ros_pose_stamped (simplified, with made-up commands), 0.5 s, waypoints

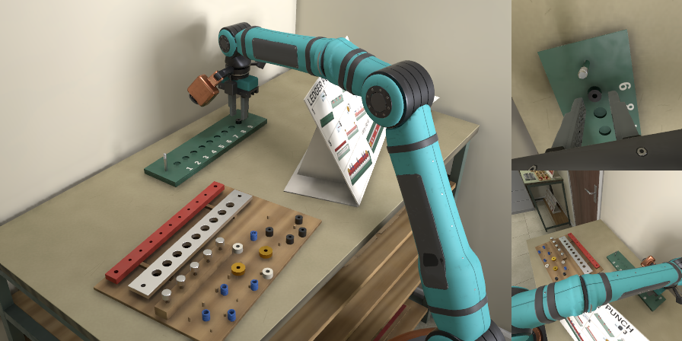R 874 -172 52, 0 0 -100, -100 -6 0, 30. Base. Camera -143 1001 878, 53 -65 -55, -78 -63 0
pose: {position: {x: 0.8744, y: -0.1718, z: 0.0515}, orientation: {x: 0.729, y: -0.685, z: -0.001, w: 0.000}}
gripper: {position: 0.0299}
base: {forward: 0.0000, left: 0.0000, turn_left: 0.000}

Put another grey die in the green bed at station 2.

pose: {position: {x: 0.7424, y: -0.0872, z: 0.1764}, orientation: {x: 0.729, y: -0.685, z: -0.001, w: 0.000}}
base: {forward: 0.0000, left: -0.0001, turn_left: 0.000}
